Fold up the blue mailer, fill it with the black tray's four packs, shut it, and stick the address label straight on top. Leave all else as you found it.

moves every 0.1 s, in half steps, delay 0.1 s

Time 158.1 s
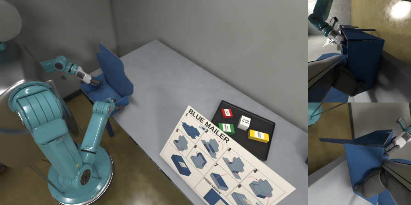C552 R454705405563568537436519574004t513539623i521559624m504557624e426679303 L414700450554568550432500574015t515462623i521430625m504433624e304673434

Lt503475488m500508497
Lt501487495i500507498m500504498
Lt500500499i500499500m500499500
Lt500501500
Lt500501500i500498500m500498500
hold
L501502499t500504501i501498501m500499501
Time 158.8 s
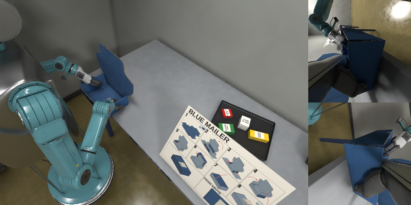C552 R454705405563568537436519574004t513539623i521559624m504557624e426679303 L414700449554568549432500574020t515465623i521428625m504432625e304673433

Lt501494499i500506500m500503500
L503502500t501484495i500512498m500506499
Lt502478491i500516496m500507497
Lt502480492i500512497
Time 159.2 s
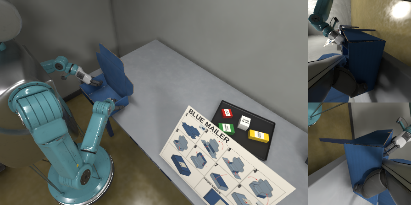C552 R454706405563568537436519574004t513539623i521559624m504557624e426679303 L414700449554568549432500574019t515465624i521429625m504433625e304673433

Lt503478491i499512497m500505498
Lt503475489i499514496m500506498
Lt504473487i499516495m500507498
hold
Lt504471486i500518494m500509497
Lt502479491i500513496m500506498
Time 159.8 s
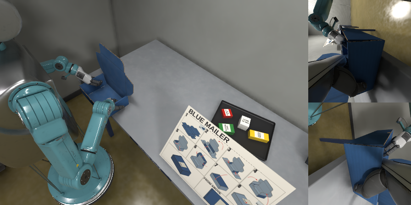C552 R454705405563568537436519574004t513539623i521559624m504557624e426679303 L414700450554568550432500574015t515463623i520431625m504435624e304673433

Lt501494498i500504499m500502499
Lt500501500i500499500m500499500
Lt500501500i500498500m500498500
Lm500498500
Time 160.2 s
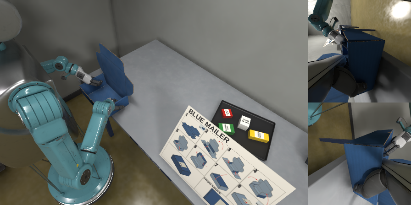C552 R454705405563568537436519574004t513539623i521559624m504557624e426679303 L414700449554568549432500574017t515465623i521431625m504435624e304673433

Lt500499499
Lt500502501i501498501m501501502
Lt500503501m500503502
Lm500500501
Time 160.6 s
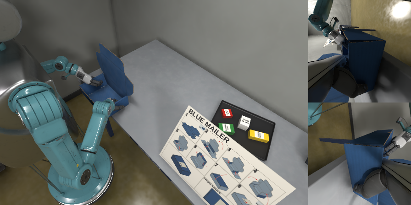C552 R454705405563568537436519574004t513539623i521559624m504557624e426679303 L414700449554568549432500574022t515467624i521428625m504433625e305673433

Lt501489496i500508498m500503498
Lt502476491i499516496m501507496
Lt504469486i499522494m501510496
Li499517495
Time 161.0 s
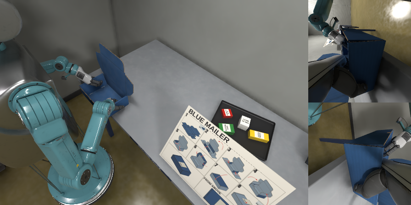C552 R454706405563568537436519574004t513539623i521559624m504557624e426679303 L414700449554568550432500574016t515465623i521431624m504435624e305673433

Li499517495m500509497
hold
hold
hold
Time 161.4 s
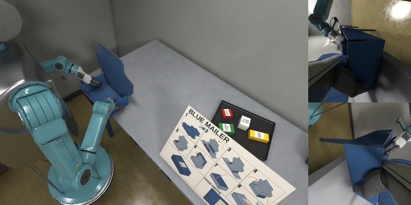C552 R454706405563568537436519574004t513539623i521559624m504557624e426679303 L414700449554568549432500574014t515464623i521432624m504436624e304673433

hold
hold
hold
Lt502484494i500509497m500505498
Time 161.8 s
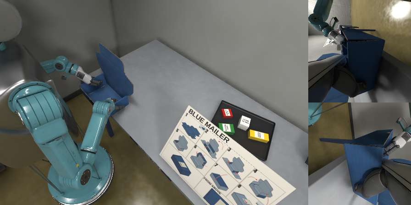C552 R454705405563568537436519574004t513539623i521559624m504557624e426679303 L414700449554568549432500574014t515464623i520433624m504436624e304673433

Lt500499500i500501500m500501500
Lt500501500i500499500m500499500
Lt500501500i500498500m500498500
hold
hold
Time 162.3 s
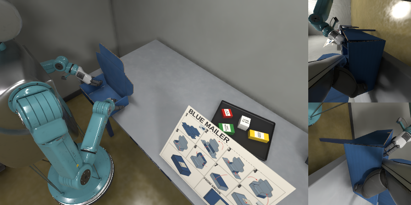C552 R454705405563568537436519574004t513539623i521559624m504557624e426679303 L414700449554568549432500574019t515467624i521430625m504434624e305673433

Lt501492498i500505500m500502500
Lt502480493i500513497m500507498
Lt503470486i500520494m500510496
Lt503472487
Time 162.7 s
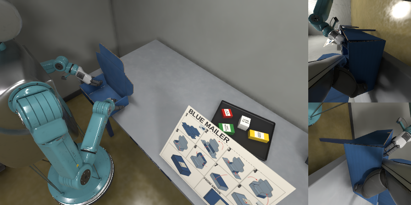C552 R454706405563568537436519574004t513539623i521559624m504557624e426679303 L414700449554568549432500574016t516465623i521432625m504435624e305673433

Lt503472487i499518494m501509497
hold
hold
hold
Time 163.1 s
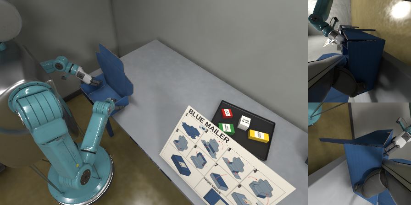C552 R454705405563568537436519574004t513539623i521559624m504557624e426679303 L414700449554568549432500574014t516464623i520433624m504436624e304673433

Lt502477490i500514496m500507497
Lt501491497i500505499m500503499
Lt500501500i500499500m500499500
Lt500501500i500499500
Lt500501500i500498500m500498500
Lt500501500i500498500m500497500
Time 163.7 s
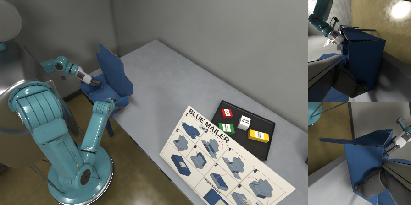C552 R454705405563568537436519574004t513539623i521559624m504557624e426679303 L414700449554568549432500574019t515467624i520431625m504435624e305673433

Lt500505500i500496500m500495500
Lt500510500i500494500m500494500
Lt500510501i501494501m500496501
Lt500506501i501495501m500499501
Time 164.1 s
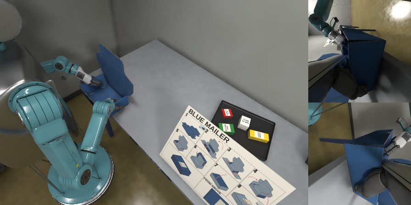C552 R454706405563568537436519574004t513539623i521559624m504557624e426679303 L414700449554568549432500574031t515474624i520425625m504429624e305673433

L501502501499500501500t500504501i501495501m500499501
L500504500492500509500t500502500m500499500
L500508497484500518500t500503500i501496500m500497500
L500512497479500524500i500499500
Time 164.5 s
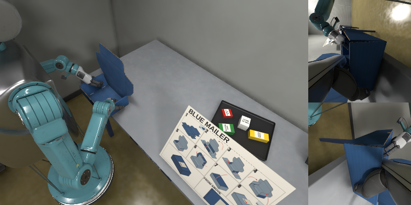C552 R454705405563568537436519574004t513539623i521559624m504557624e426679303 L414701449551572547432500574041t515479625i521419626m504427625e305673434

L503512497477500525500t500503500m500497500
L503512497477500525500m500497500e542510522
L503512497477500525500e541508518
L501508499485500516500e528504514
